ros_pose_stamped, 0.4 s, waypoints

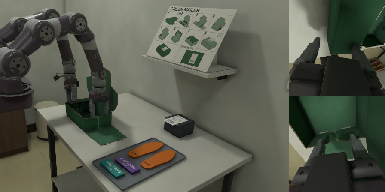R 464 -104 87, 1 0 -100, 100 -3 1, 68. L 414 139 93, -12 -39 -91, -1 -92 39, 85. Base. Camera -124 -1204 632, 59 73 -33, 79 -61 5
right_pose: {position: {x: 0.4643, y: -0.1036, z: 0.0867}, orientation: {x: 0.718, y: 0.696, z: 0.000, w: 0.004}}
right_gripper: {position: 0.0677}
left_pose: {position: {x: 0.4140, y: 0.1387, z: 0.0926}, orientation: {x: 0.978, y: -0.017, z: -0.059, w: 0.200}}
left_gripper: {position: 0.0845}
base: {forward: 0.0000, left: 0.0000, turn_left: 0.000}

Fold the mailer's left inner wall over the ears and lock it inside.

right_pose: {position: {x: 0.4634, y: -0.1042, z: 0.0765}, orientation: {x: 0.718, y: 0.696, z: -0.006, w: -0.004}}
right_gripper: {position: 0.0691}
left_pose: {position: {x: 0.4156, y: 0.1119, z: 0.0740}, orientation: {x: 0.983, y: -0.020, z: -0.097, w: 0.155}}
left_gripper: {position: 0.0680}
base: {forward: 0.0000, left: 0.0001, turn_left: 0.000}
